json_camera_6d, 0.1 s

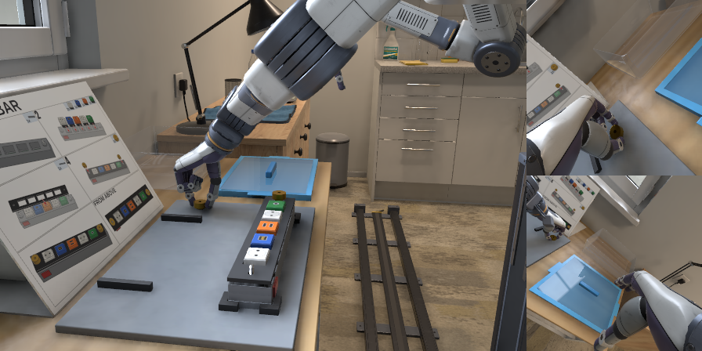R 133 -222 1213, 0 96 28, -99 -4 13, 96, tips 15 -12 123, 21 106 124, 4 106 125, -13 107 122, -28 104 102. L -129 52 1013, 0 96 29, 91 12 -39, 12, tips 15 -27 124, 15 -64 125, 6 -44 72, -10 -40 64, -21 -39 57. Base. Camera 368, 0 -96 -28
{"right": {"position": [0.133, -0.222, 1.213], "rotation": [-0.136, 0.282, -0.950, -0.991, -0.041, 0.130], "gripper": 0.096, "thumb": [0.015, -0.012, 0.123], "index": [0.021, 0.106, 0.124], "middle": [0.004, 0.106, 0.125], "ring": [-0.013, 0.107, 0.122], "little": [-0.028, 0.104, 0.102]}, "left": {"position": [-0.129, 0.052, 1.013], "rotation": [0.410, -0.262, 0.874, 0.912, 0.121, -0.392], "gripper": 0.012, "thumb": [0.015, -0.027, 0.124], "index": [0.015, -0.064, 0.125], "middle": [0.006, -0.044, 0.072], "ring": [-0.010, -0.040, 0.064], "little": [-0.021, -0.039, 0.057]}, "base": [0.000, 0.000, 0.000]}

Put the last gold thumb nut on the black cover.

{"right": {"position": [0.133, -0.223, 1.213], "rotation": [-0.136, 0.282, -0.950, -0.991, -0.041, 0.129], "gripper": 0.096, "thumb": [0.015, -0.012, 0.123], "index": [0.021, 0.106, 0.124], "middle": [0.004, 0.106, 0.125], "ring": [-0.013, 0.107, 0.122], "little": [-0.028, 0.104, 0.102]}, "left": {"position": [-0.129, 0.029, 1.006], "rotation": [0.410, -0.262, 0.874, 0.912, 0.121, -0.392], "gripper": 0.000, "thumb": [0.016, -0.033, 0.122], "index": [0.016, -0.057, 0.124], "middle": [0.006, -0.043, 0.069], "ring": [-0.010, -0.040, 0.061], "little": [-0.020, -0.039, 0.055]}, "base": [0.000, 0.000, 0.000]}
